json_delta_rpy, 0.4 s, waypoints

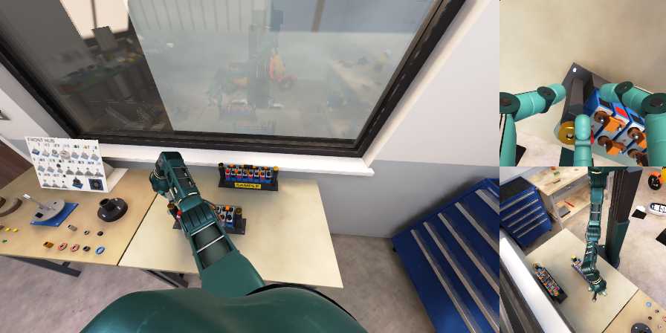R 257 581 1008, 0 0 -100, 49 -87 0, 37, tips 0 -30 152, 25 15 152, -19 11 151. Base. Head 34 46. Camera 97 46 1651, 57 39 -72, 56 -83 0

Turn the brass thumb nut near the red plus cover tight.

{"arm": {"position": {"x": -10.8, "y": -18.7, "z": -2.1}, "rotation": {"roll": -0.3, "pitch": 0.1, "yaw": 0.1}, "grip": 0.31, "thumb": {"thumb_x": 0.0, "thumb_y": -0.1, "thumb_z": 0.0}, "index": {"index_x": -0.1, "index_y": -0.5, "index_z": 0.0}, "middle": {"middle_x": -12.1, "middle_y": 6.6, "middle_z": 3.3}}}
